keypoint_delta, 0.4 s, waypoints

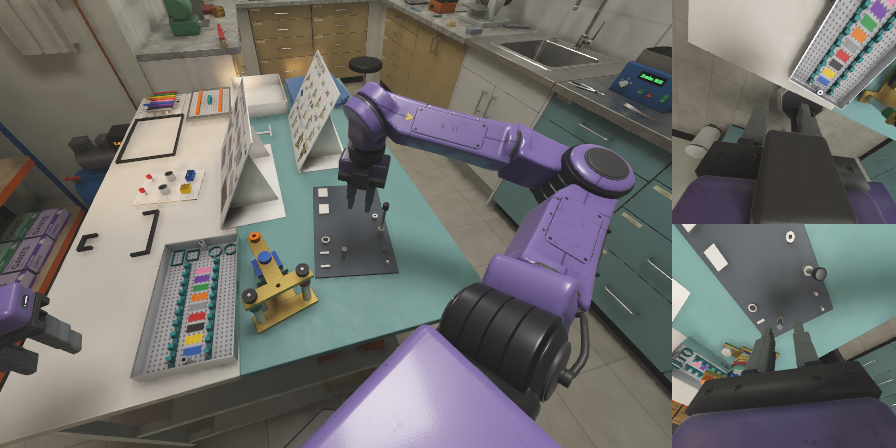R 54 421 432, -2 100 0, 96 2 -26, 28. L -402 398 111, 0 100 0, 86 0 51, 42. Base. Head -40 49. Camera 600, 0 75 66, 100 0 0

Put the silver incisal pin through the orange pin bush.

R569501540503501500503500500 L500500500499500499499500499 B500500500 E500500
